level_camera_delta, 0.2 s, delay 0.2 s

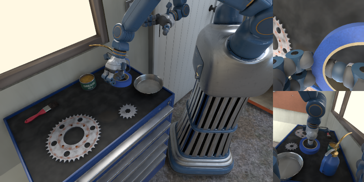R 76 372 847, -72 7 -69, -69 -12 71, 115, tips 0 -72 116, 15 70 117, -15 70 117. L -134 514 605, -29 89 -35, 56 46 69, 11, tips 0 18 107, 15 -15 108, -15 -15 107. Camera 618, -4 70 72, 100 5 0

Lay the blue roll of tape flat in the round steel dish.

R500500500 L563496513500527499489t500486489i500510495m500509495
